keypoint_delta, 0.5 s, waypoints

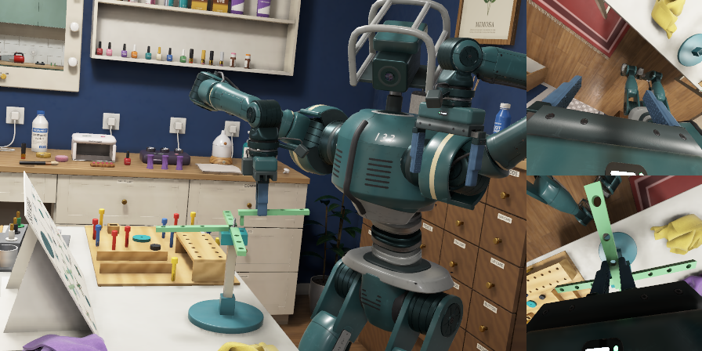R 30 344 1515, 7 100 0, 14 -1 -99, 17. L 342 185 1250, 0 100 0, -64 0 77, 110. Base. Camera 603, 2 17 98, 100 -10 0

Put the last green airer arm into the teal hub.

R500506499503500484498500518 L500500500
